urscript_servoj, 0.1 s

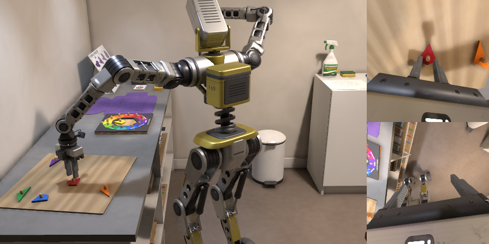R joints -30 133 49 103 -52 91 -138, 394 -249 355, 0 0 -100, 0 -100 0, 110. L joints 45 118 -104 81 -49 45 -129, 58 681 49, 0 0 -100, -94 -33 0, 28. Torso joints 414. Base. Camera -1405 1116 794, 78 -51 -35, -56 -83 -3
servoj([-0.5219, 2.3259, 0.8543, 1.7936, -0.9120, 1.5847, -2.4135]) # right
rq_move(0) # right
servoj([0.7805, 2.0673, -1.8141, 1.4069, -0.8507, 0.7830, -2.2559]) # left
rq_move(191) # left
set_torso([0.414])
set_base([0.000, 0.000, 0.0000])

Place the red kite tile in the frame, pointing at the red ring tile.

servoj([-0.5221, 2.3270, 0.8545, 1.7932, -0.9116, 1.5847, -2.4133]) # right
servoj([0.7862, 2.0550, -1.8284, 1.3996, -0.8473, 0.7726, -2.2582]) # left
set_base([0.000, 0.000, 0.0003])
